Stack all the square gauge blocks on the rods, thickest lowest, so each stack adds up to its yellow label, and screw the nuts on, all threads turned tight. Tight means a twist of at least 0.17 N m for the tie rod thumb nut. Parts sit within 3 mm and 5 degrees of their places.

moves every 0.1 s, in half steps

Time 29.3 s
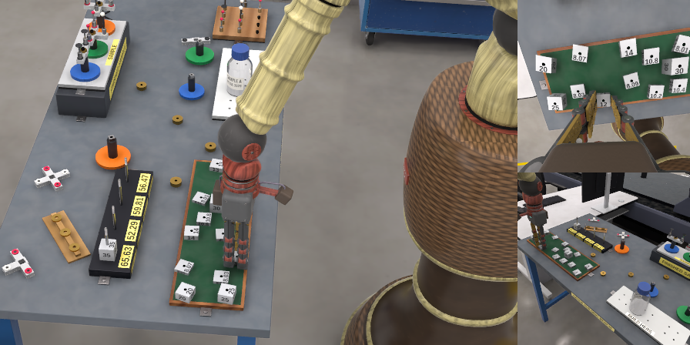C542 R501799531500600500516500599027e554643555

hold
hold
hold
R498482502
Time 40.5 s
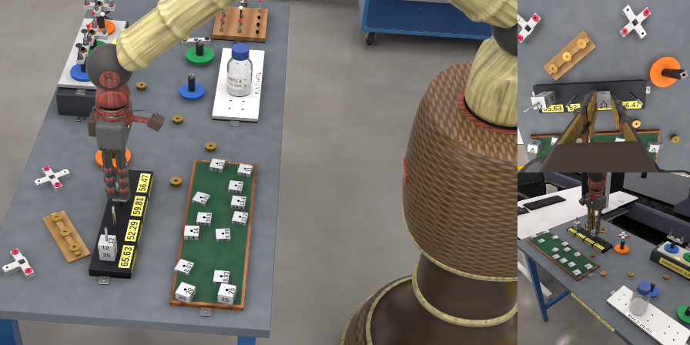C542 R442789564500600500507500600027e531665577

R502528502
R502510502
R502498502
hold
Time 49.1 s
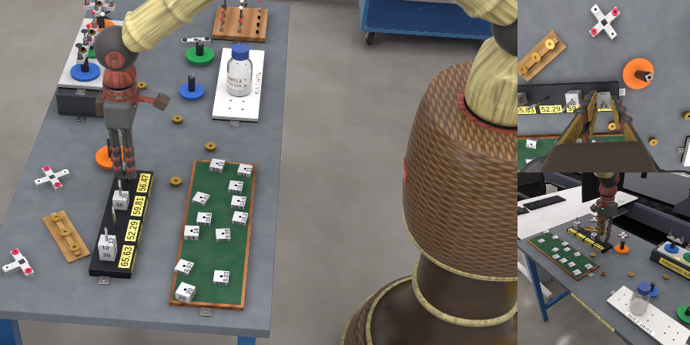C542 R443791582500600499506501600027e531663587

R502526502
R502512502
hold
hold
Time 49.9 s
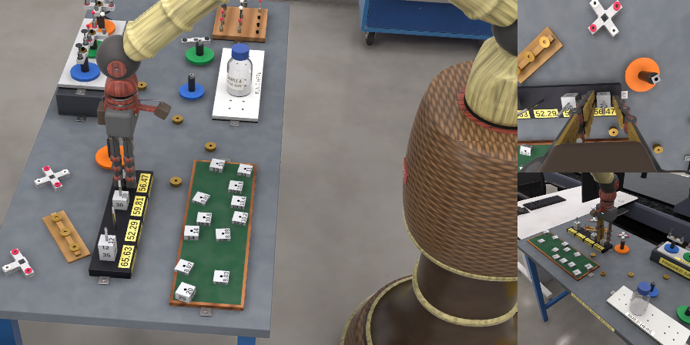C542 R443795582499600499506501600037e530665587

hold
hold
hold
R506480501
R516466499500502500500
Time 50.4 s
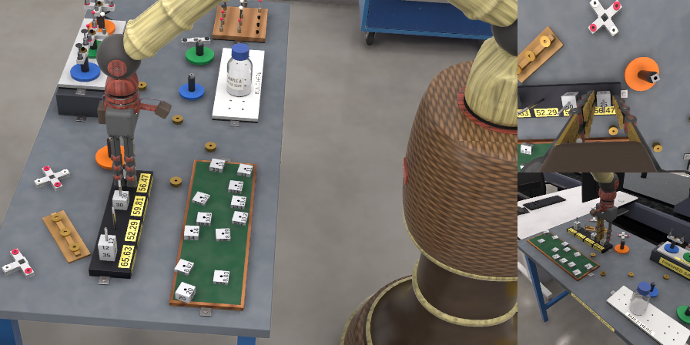C542 R444793582499600499506501600037e530664587

R547460492500504500500
R585472485500506500500
R611484483500508500500
R619492492500508500500
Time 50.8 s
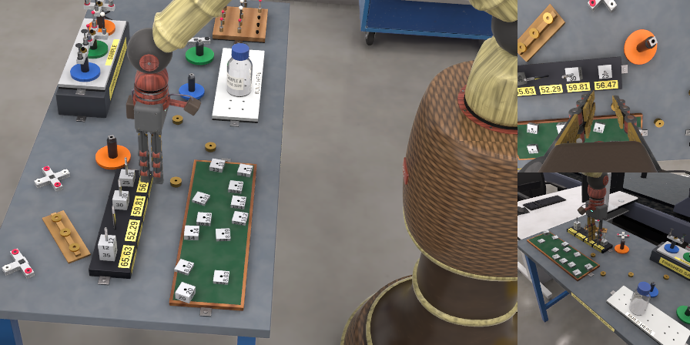C542 R461789579499600499511501599037e538651585

R616500517500510498500
R607502543500512498500
R589502567500510498500
R575500577500508498500
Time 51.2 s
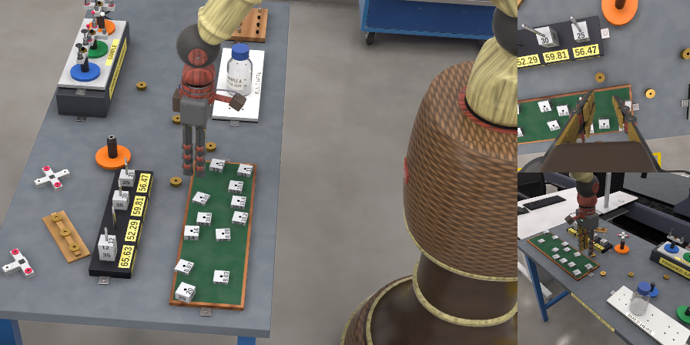C542 R481790588498600499518501598037e547640589

R559504570500508498500
R546510554502508498500
R529514533502504498500
R514514518
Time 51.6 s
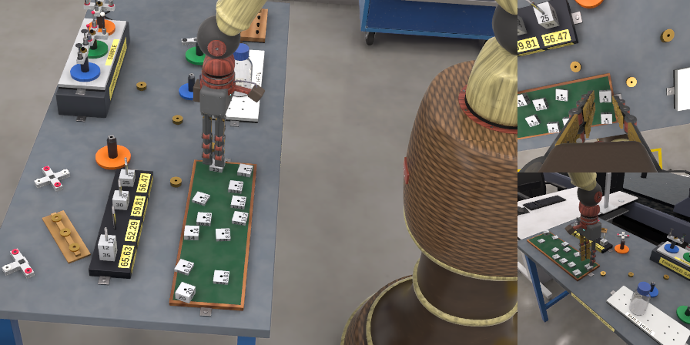C542 R489792597499600499522501598037e550638595

R506508507
Re486502503
hold
R502496502
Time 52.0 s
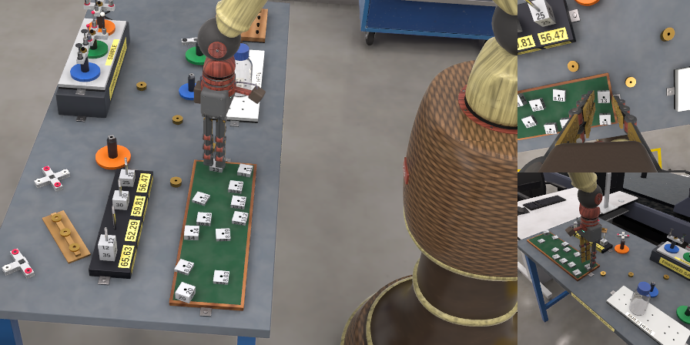C542 R489793598500600499522501598037e549638595

hold
R502502502
R502510502
R502518502
R500520502
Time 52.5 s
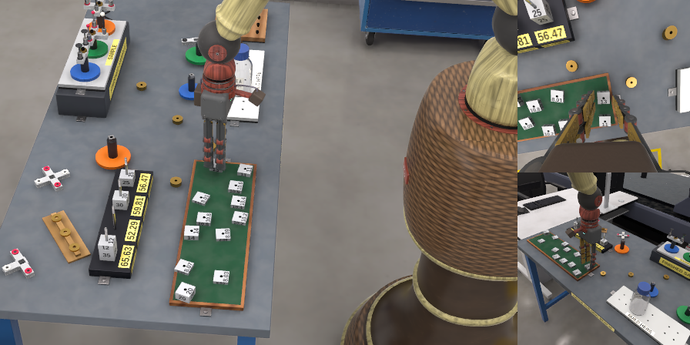C542 R489796598500600499522501598037e548640596

R502518502500500500481
R502512502
hold
hold
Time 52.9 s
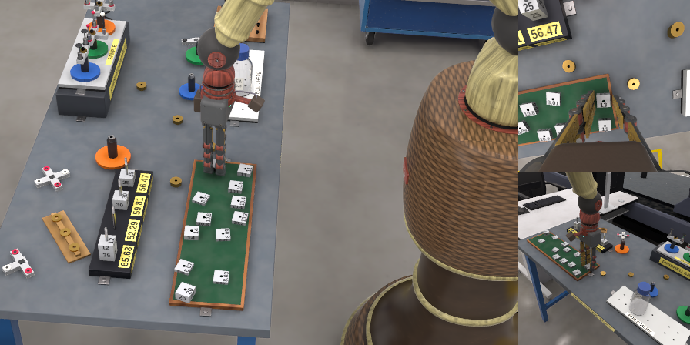C542 R489799598500600500522500598037e546642596

hold
hold
hold
hold
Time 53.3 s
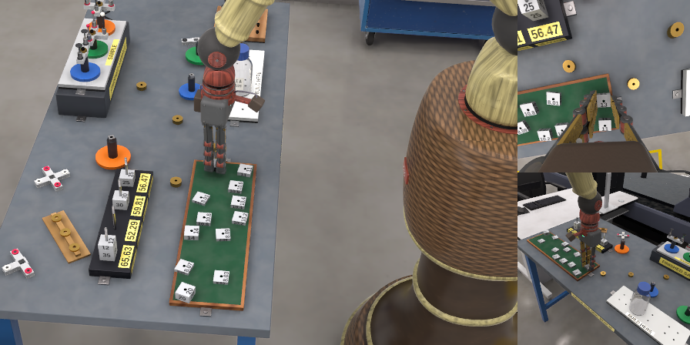C542 R489799598500600500522500598027e546642596

hold
R500482500
R491464498
R465444489500496500500
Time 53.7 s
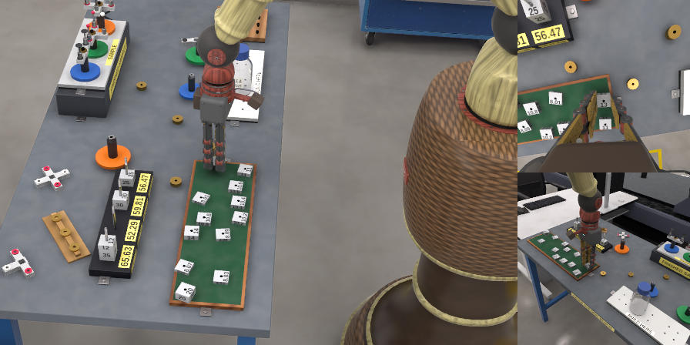C542 R488796598500600500522501598027e547640595

R441438480500494500500
R414440471500492500500
R403448465500490500500
R397454464498490500500
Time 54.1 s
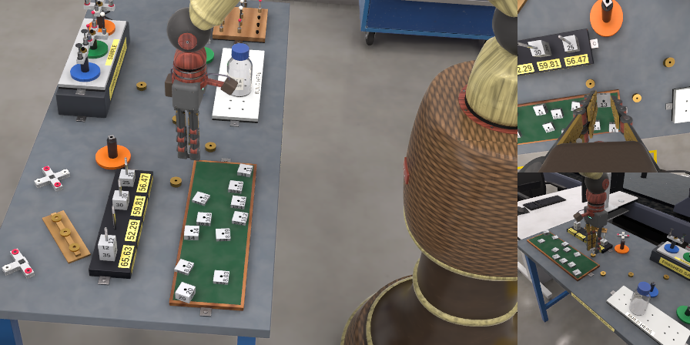C542 R473785592500600500517500599027e546640592

R399456466498490502500
R404462469498490502500
R410468471500490502500
R425480474500492502500
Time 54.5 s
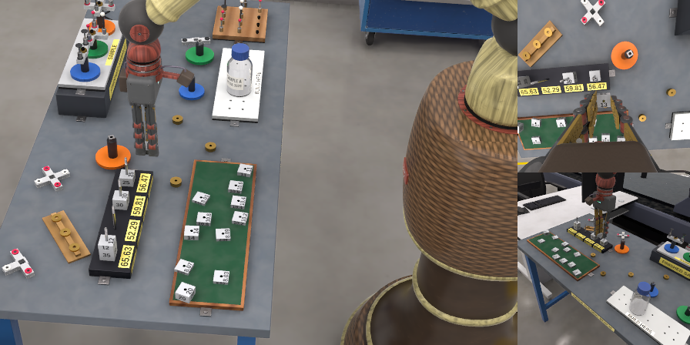C542 R453778585501600499509501600027e539648589

R440492478498494502500
R463504487498496502500
R483508495
R496506501
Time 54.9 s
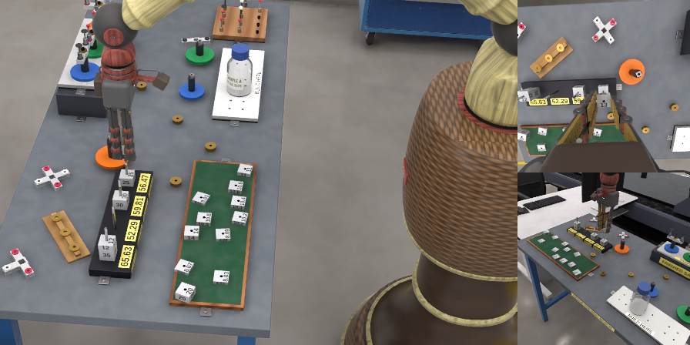C542 R444778582500600499506501600027e534655587

hold
hold
hold
hold
R502498502
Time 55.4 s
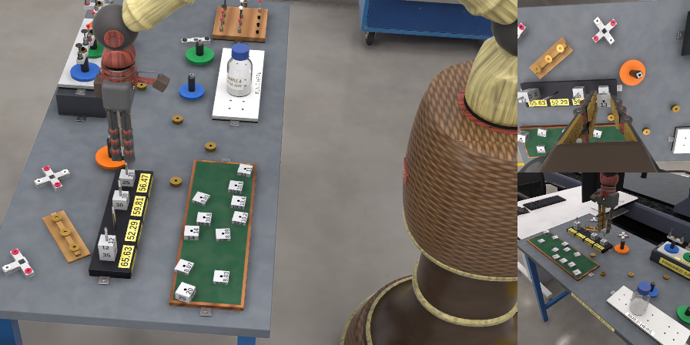C542 R443779582500600499506501600027e534655587

R502500502
R502506502
R502510502
R502508502
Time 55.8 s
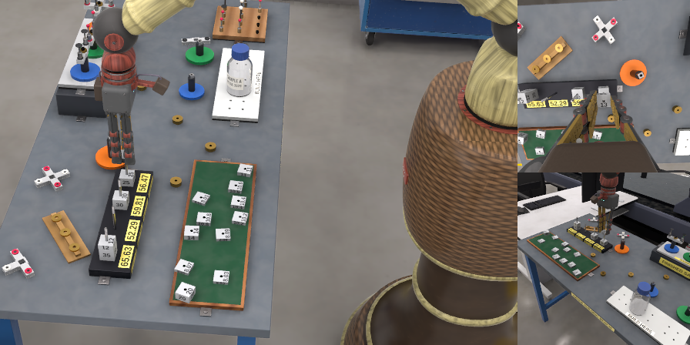C542 R443781582500600499506501600027e534656587

hold
hold
hold
R504514501
R504532501
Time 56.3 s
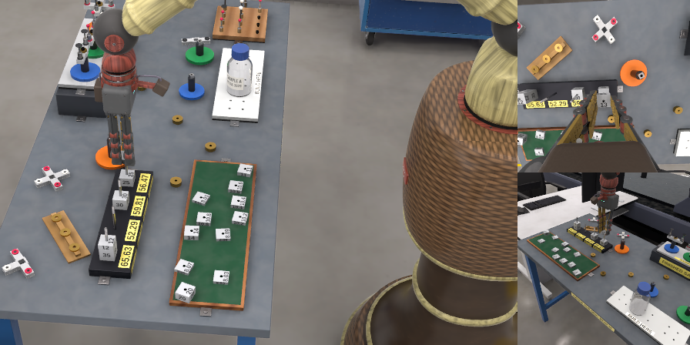C542 R443782582499600499506501600027e533657587

R504546501
R502542502500500500510
R502528502
R502510502
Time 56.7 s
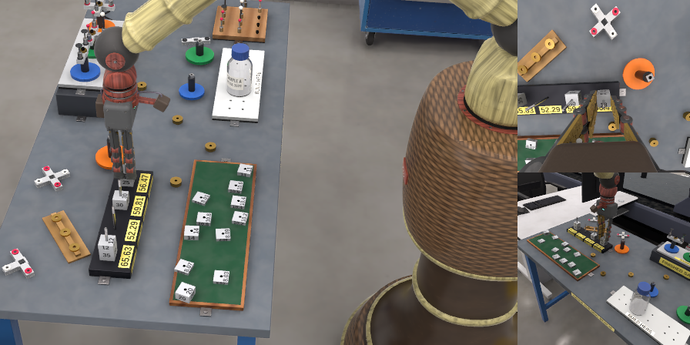C542 R443791582500600499506501600027e531663587

R502498502500500502500
hold
hold
hold
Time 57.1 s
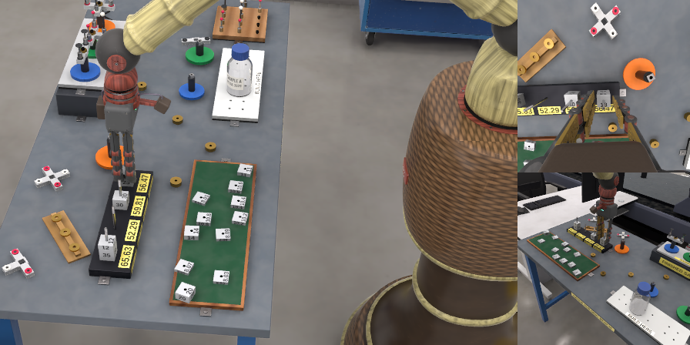C542 R444791582499600499506501600037e531663586

hold
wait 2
R506482501
R516470499500496500500
R544468493500480500500
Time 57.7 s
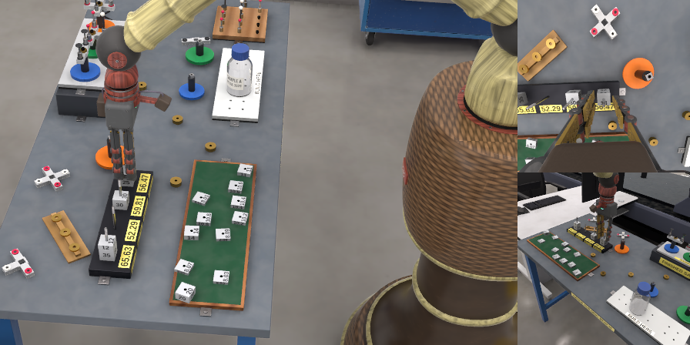C542 R444789582499600499506501600037e532660586

R577478488500458500500
R598488482500436500500
R606494480500422500500
R608504480500414498500
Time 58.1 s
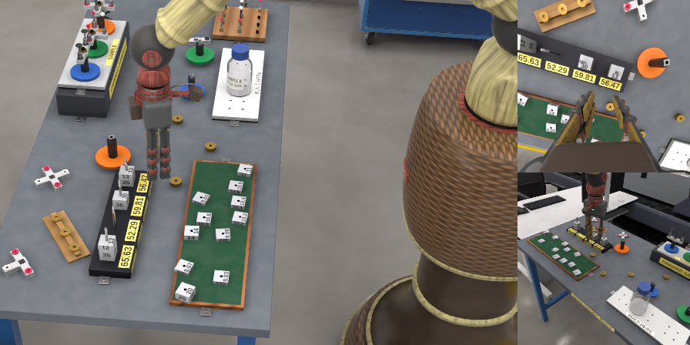C542 R462786578498600499466500594037e541647584

R608508480500414498500
R608508480500414498500
R606508480500414498500
R599510484500420498500
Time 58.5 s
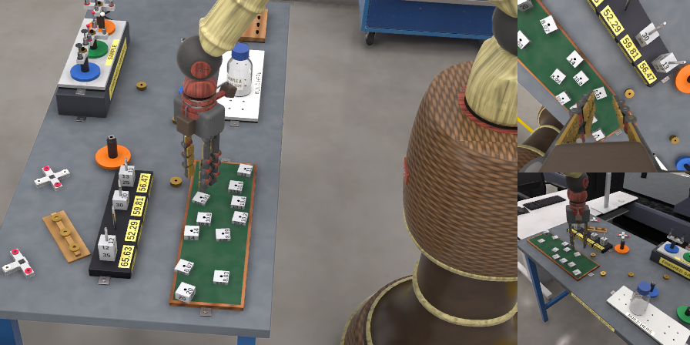C542 R483789574499600499419500558037e549638582

R589512486500428500500
R573512487500440500500
R557512490500454498500
R538512494500474498500
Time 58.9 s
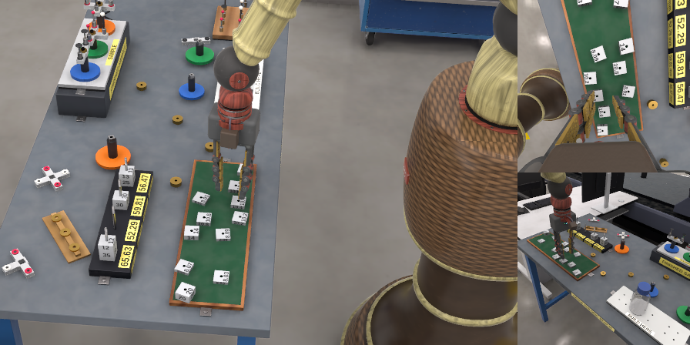C542 R498792571499600499402499518037e554635580

R522512498
R510504500
R502498502500500500500
hold
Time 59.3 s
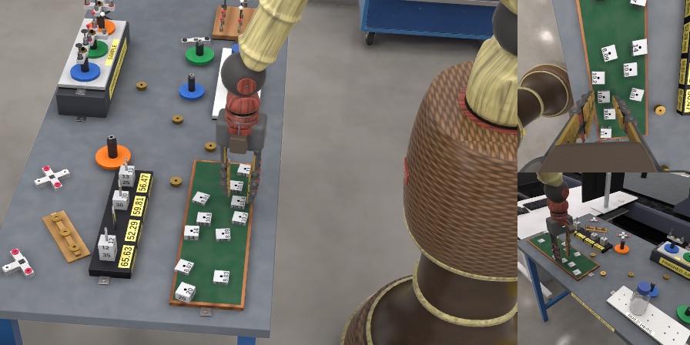C542 R501794570500600499401500514037e554635579

hold
hold
R502506500
R502516500
R502522502
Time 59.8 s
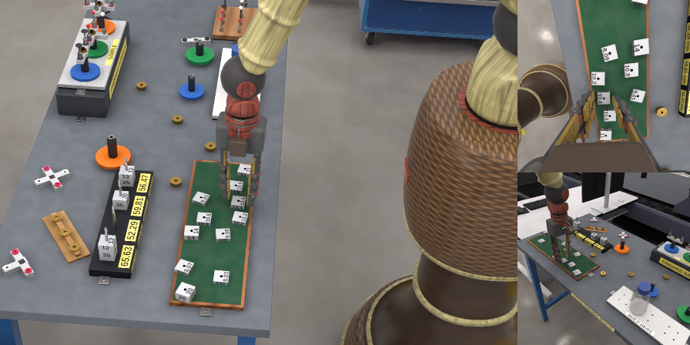C542 R501796570500600499401500514037e553636579

R500520502500500500481
R502514502
R504508501
hold
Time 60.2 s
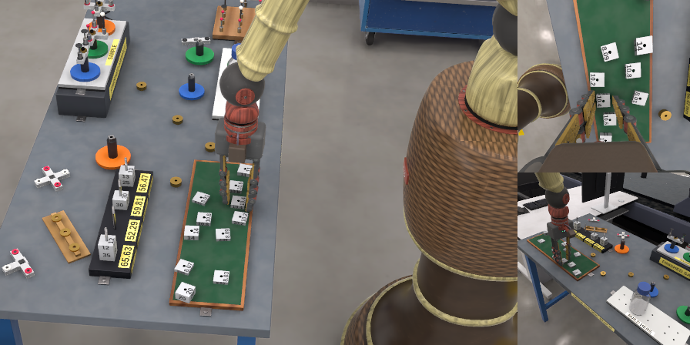C542 R501799570500600499401500514033e551639578

hold
hold
hold
hold
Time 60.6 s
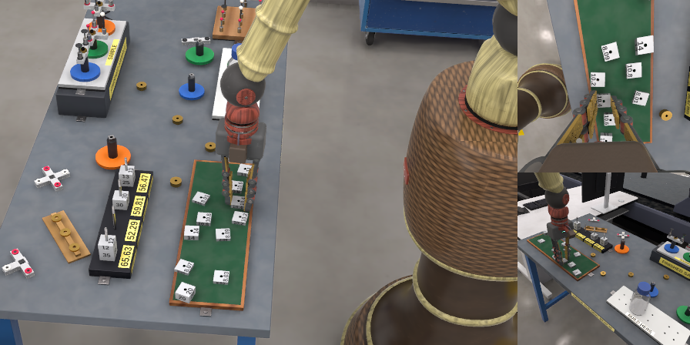C542 R501799570500600499401500514027e551639578

hold
R498482502
R491466504
R463450510500498500500
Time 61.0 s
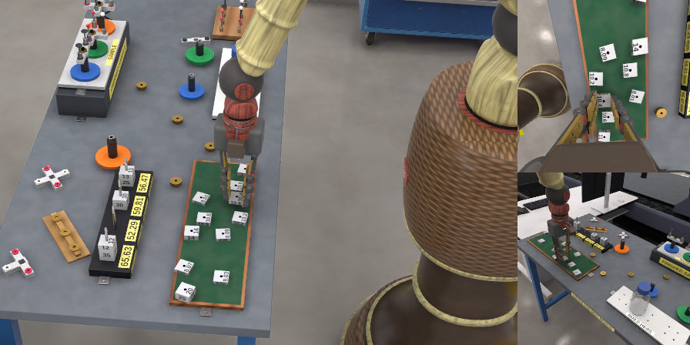C542 R500796570500600499401500514027e553637579

R436444515
R410448518500498500500
R400456522500496500500
R397462523
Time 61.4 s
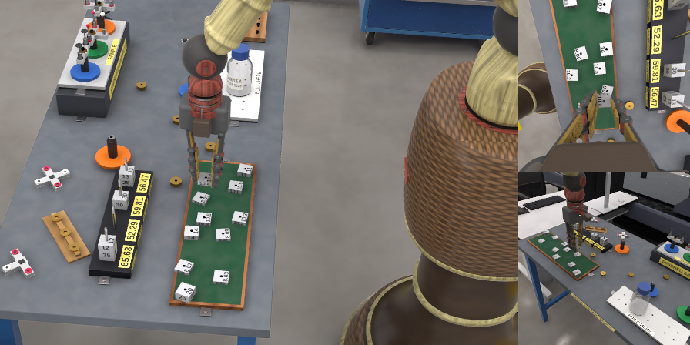C542 R481786574501600499401501511027e550637582

R395462524500496502500
R395464524500496502500
R397466523500494502500
R402472520
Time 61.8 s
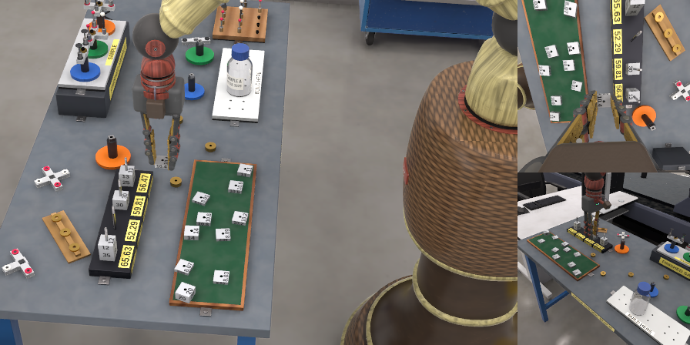C542 R460780578501600499400501508027e543644585

R410478520500496502500
R426486517
R442492514
R463500508
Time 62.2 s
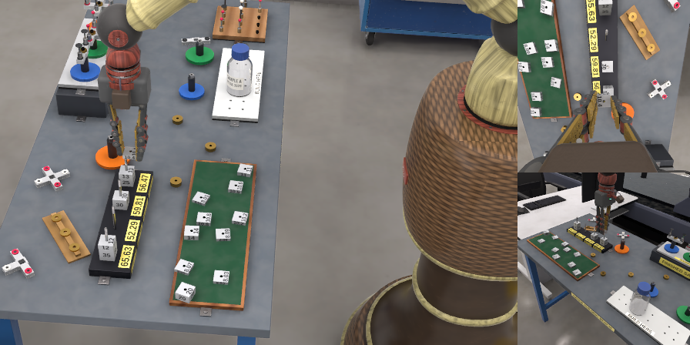C542 R445778581501600500400501507027e536654586

R479504506
R493504504
hold
hold
hold
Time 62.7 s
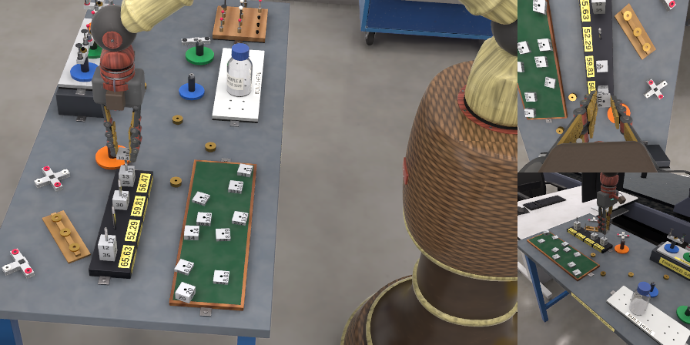C542 R443779582500600500400500507027e534656587

hold
R502498502
hold
R504502501
R504504501
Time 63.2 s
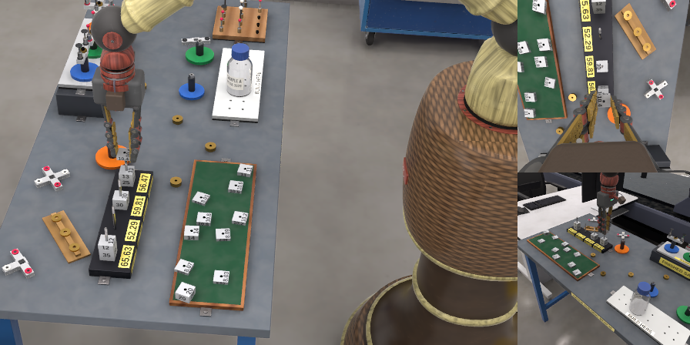C542 R443779582500600500400500507027e534657587

R504508501
R502506502
R502506502
R502506502
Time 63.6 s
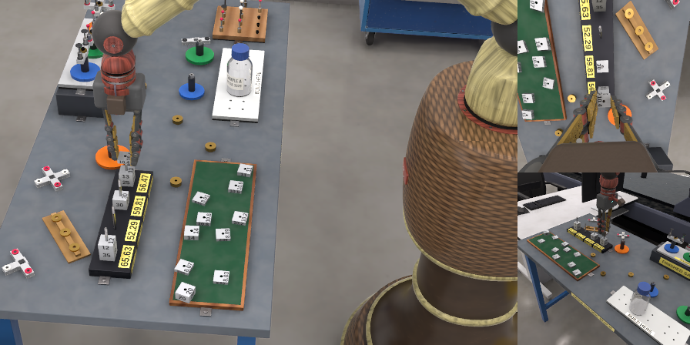C542 R443782582500600500400500507027e533658587

R502508502
R502508502
R502508502
R502508502
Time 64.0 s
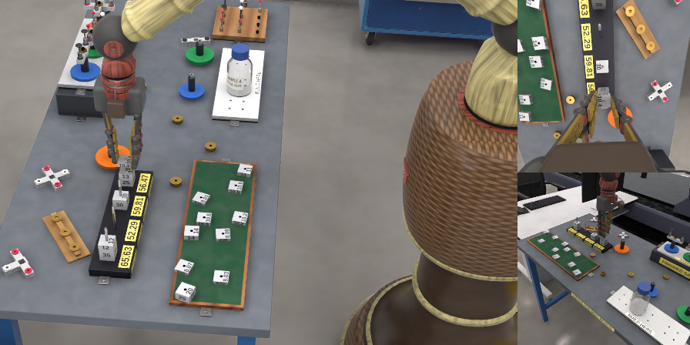C542 R443784582500600500400500507027e533659586

R502508502
R502506502
R502508502
R502506502
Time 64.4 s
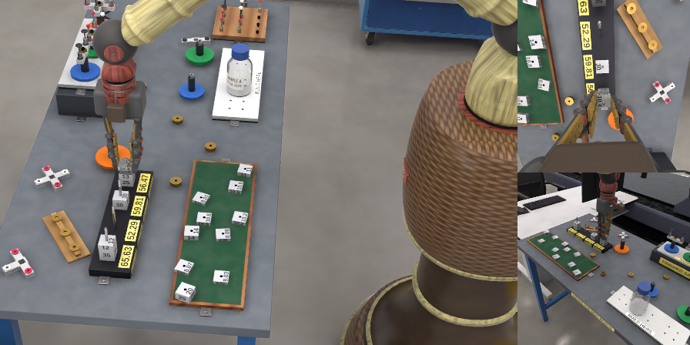C542 R443786582500600500400500507027e532661586

R502508502500500502510
R502506502
R502504502
hold
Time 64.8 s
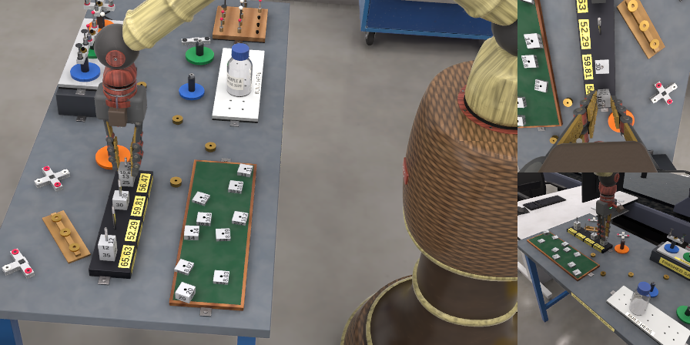C542 R443789582500600500400500507027e532662586

Re486512503
hold
hold
hold
hold
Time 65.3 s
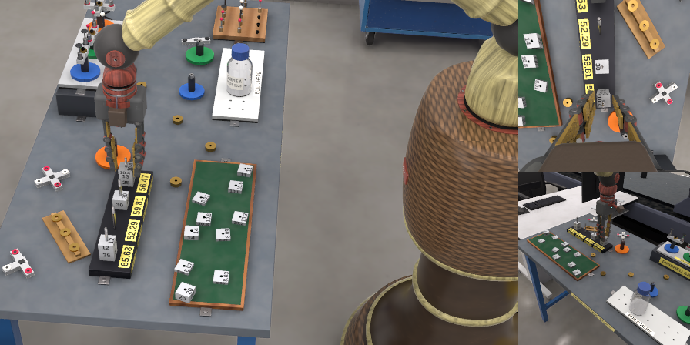C542 R443789582500600500400500507037e531661586

R502482502
R507464503498502500500
R529444502498520500500
R560440502500540500500
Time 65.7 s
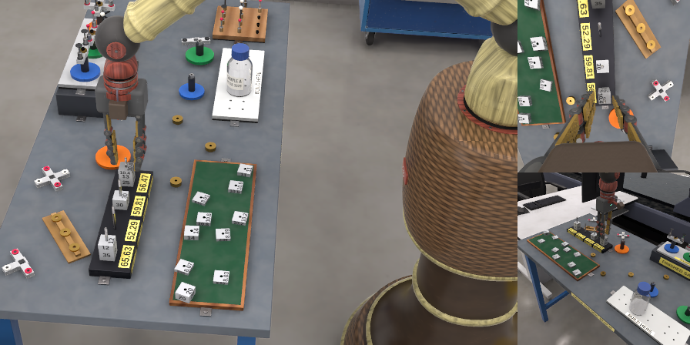C542 R445783582499600499401500512037e534656587

R588458500500566500500
R606488501500584498500
R615514501500594498500
R611522502500596498500
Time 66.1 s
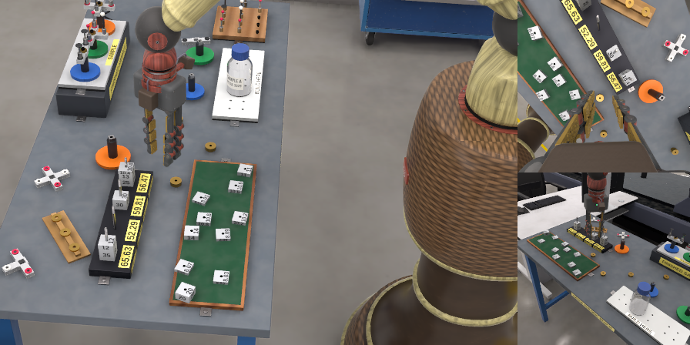C542 R465780582499600500421499561037e544642587

R611526502500596498500
R611528502498594498500
R606530501498588498500
R597530503500582498500
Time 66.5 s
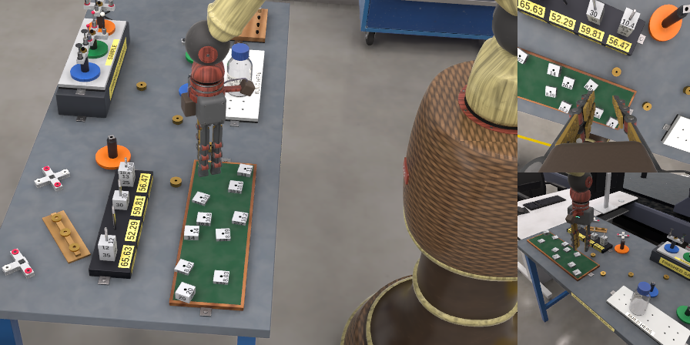C542 R487786582499600499474501597037e552635586

R576530503500570498500
R558528502500554498500
R535524501500532498500
R519516502
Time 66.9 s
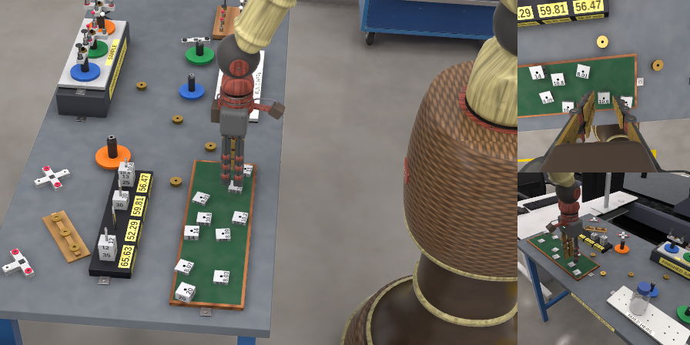C542 R499793582499600500513501599037e554635586

R508508500500502500500
R504500501
hold
hold
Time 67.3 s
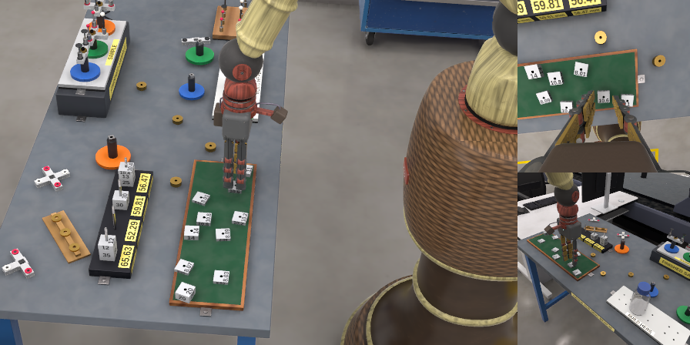C542 R500794582500600500514500599037e553635586

hold
R500506502
R500516502
R502522502
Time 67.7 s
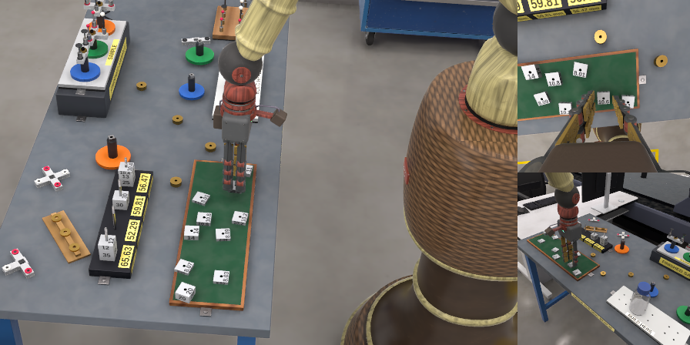C542 R499796582500600500514500599037e552636586

R502520502498500500481
R502514502
R502506502
R502500502
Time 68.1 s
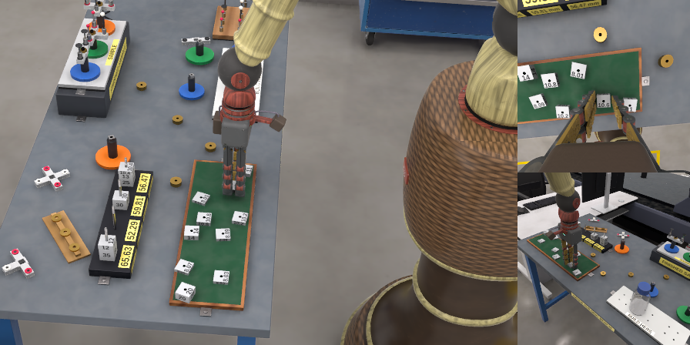C542 R499799582500600499514501599030e551639586

hold
hold
hold
hold
